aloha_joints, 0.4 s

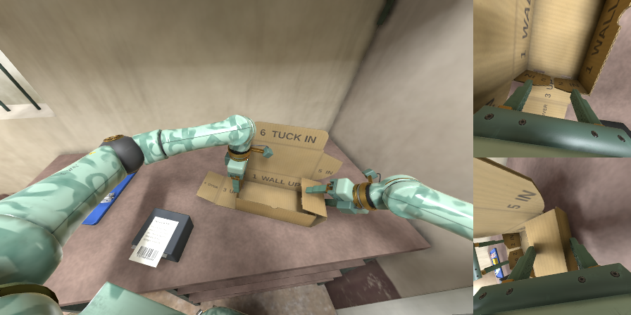R joints 77 58 -90 111 91 -42 68, 497 -155 930, 34 59 -74, 1 -79 -62, 65. L joints 78 27 -77 93 112 -115 12, 492 107 935, 1 -1 -100, -100 0 -1, 73. Torso joints 335. Base. Head 15 43. Camera 144 22 1377, 71 20 -68, 27 -96 0
[1.359, 0.466, -1.343, 1.630, 1.950, -2.015, 0.216, 0.66, 1.349, 1.005, -1.573, 1.934, 1.589, -0.733, 1.193, 0.59, 0.335, 0.000, 0.000, 0.000, 0.270, 0.751]

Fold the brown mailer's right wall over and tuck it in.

[1.342, 0.456, -1.345, 1.601, 1.941, -2.009, 0.194, 0.66, 1.360, 0.955, -1.572, 1.939, 1.534, -0.758, 1.288, 0.59, 0.334, 0.000, 0.000, 0.000, 0.271, 0.751]
